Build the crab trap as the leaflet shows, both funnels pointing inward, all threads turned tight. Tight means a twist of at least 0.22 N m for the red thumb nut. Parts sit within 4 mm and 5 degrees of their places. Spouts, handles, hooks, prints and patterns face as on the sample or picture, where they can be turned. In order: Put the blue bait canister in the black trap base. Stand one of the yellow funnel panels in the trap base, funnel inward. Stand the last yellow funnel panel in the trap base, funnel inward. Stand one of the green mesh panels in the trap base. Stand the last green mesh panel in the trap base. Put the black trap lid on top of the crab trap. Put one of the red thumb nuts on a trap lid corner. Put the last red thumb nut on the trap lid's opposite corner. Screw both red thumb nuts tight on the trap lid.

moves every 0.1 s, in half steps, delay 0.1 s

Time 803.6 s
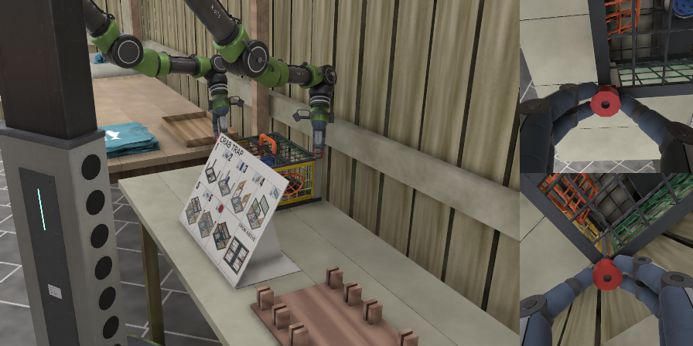C523 R546659674501600503514497599019t500481644i512516646m488518646e488575633 L466659714499600502524502403021t500521645i512483646m488482646e395577680

L496496498500546500500t500481493i500513495m500515494
Lt500479492i500515494m500517494
Lt500477490i500517493m500518492
Lt500479492i500515494m500517493
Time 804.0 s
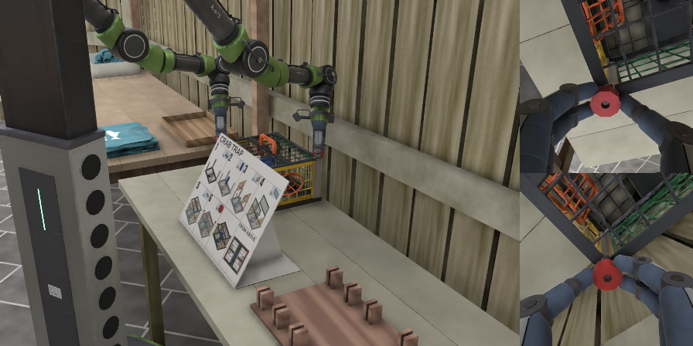C523 R546659674501600503514497599019t500481644i512516646m488518646e488575633 L466659714500600502504502400021t500520645i512483646m488482646e398574682

Lt500484494i500512496m500513495
hold
Rt500510497i500491497m500490497 Lt500492498i500506498m500507498
R498496497500498500500t500499500i500499500m500499500 Lt500499500i500501500m500501500
R498496497500496500500t500499500i500501500m500501500 L496496500500496500500t500501500i500499500m500499500
R498496497500494500500t500498500i500503500m500502500 L496496500500494500500t500502500i500497500m500497500
R498498497500490500500t500497500i500503500m500503500 L497496499500488500500t500503499i500496499m500496499
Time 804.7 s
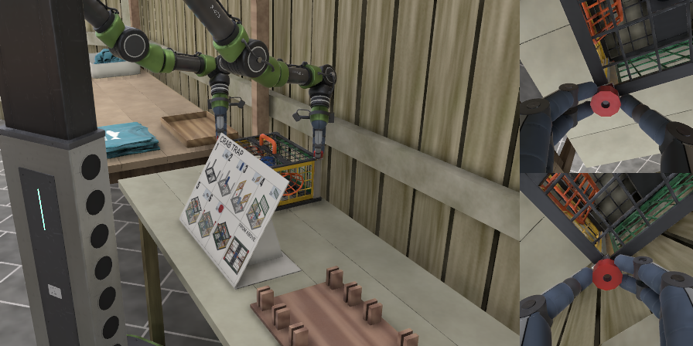C523 R546659674501600503513497599023t500479645i512518647m488520647e488575633 L465659714500600502505502400025t500523646i512482647m488481647e398574682

R499498498500484500500t500497500i500503500m500503500 L496498498500486500500t500503500i500496500
R497498499500460500500t500499499i500503499m500503499 L496498498500464500500t500503500i500497500m500497500
R497498499500420500500 L497498499502432499500t500501500i500497500m500497500
R497498499500382500500t500501500m500501500 L497498499502402499500
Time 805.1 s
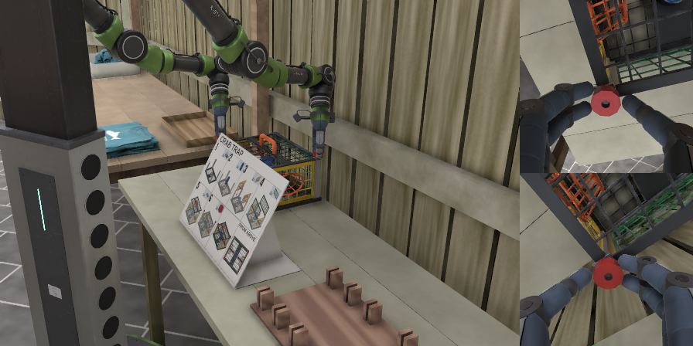C523 R546659674500600503498497600029t500476644i512521646m488523646e485577631 L466659714499600502519502402032t500526646i512478646m488477646e395577680

R496496498500362500500t500499500i500503500 L496498498502386499500i500498500
R496494498500356500500t500499501 L496496498499382498500
R496496498499356498500t500498501i500502501 L496498498499380498500
R497498499501356497500 L497498499499380498500
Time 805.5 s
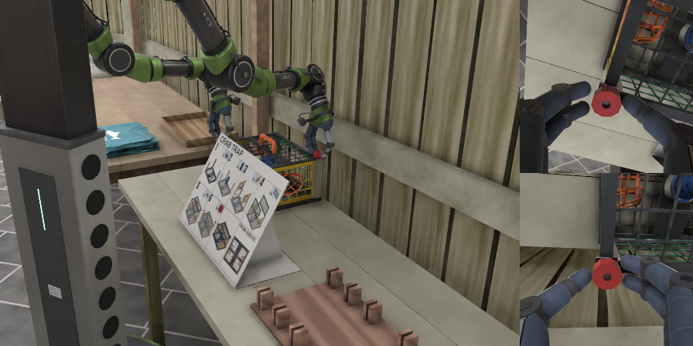C523 R546659674497600502427496568031t500476645i512524646m488524647e475587622 L465659714497600502575503434033t500526645i512476646m488475646e385586672

R497500499501356497500 L497500499502380499500
R499498498502360499500 L499498498502384499500
R499498498502366499500m500501500 L499498498501388497500
R499496498501382497500t500499500 L500496500501402497500
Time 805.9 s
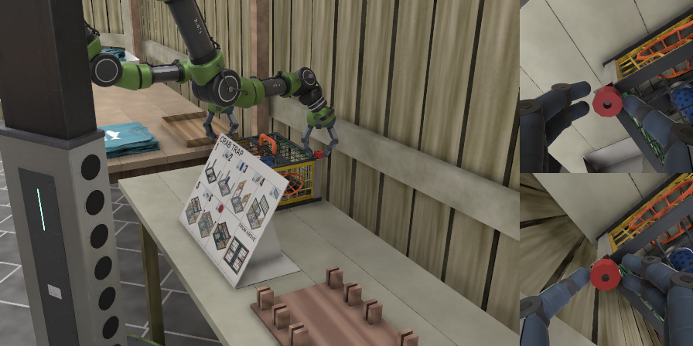C523 R546659674496600499401496491033t500475645i512524647m488524647e468592613 L465659714496600500600504498033t500526645i512476646m488475646e378590665

R500496500502422496500 L499498498501436497500
hold
hold
hold
